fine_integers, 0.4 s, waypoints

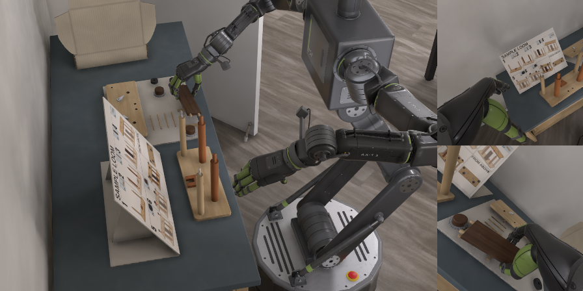R 464 -262 60, 21 3 -98, 96 17 21, 44, tips 16 16 124, 24 75 125, 6 75 125, -10 42 56, -22 42 51. L 376 423 300, 4 -27 -96, -99 8 -7, 96, tips 15 12 123, 21 -106 124, 4 -106 125, -13 -107 122, -28 -104 102. Base. Camera 684 1453 1410, -14 -72 -68, -98 20 0
46408,-26156,6013,19269,22863,2418,4428,1572,1608,12435,2411,7533,12535,645,7538,12501,-1016,4198,5628,-2177,4159,5137,37584,42344,29976,19959,-21922,3468,9600,1508,1198,12309,2107,-10566,12423,401,-10620,12530,-1252,-10690,12154,-2812,-10438,10221,0,0,0

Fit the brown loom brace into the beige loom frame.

45112,-19717,8529,14709,21500,4415,2981,1797,4328,11747,2266,6139,12322,596,6244,12122,-1059,4164,5667,-2108,4074,5191,37560,42354,29982,19958,-21920,3468,9600,1508,1197,12309,2107,-10565,12424,401,-10619,12530,-1252,-10690,12154,-2812,-10438,10221,-2,-7,-2
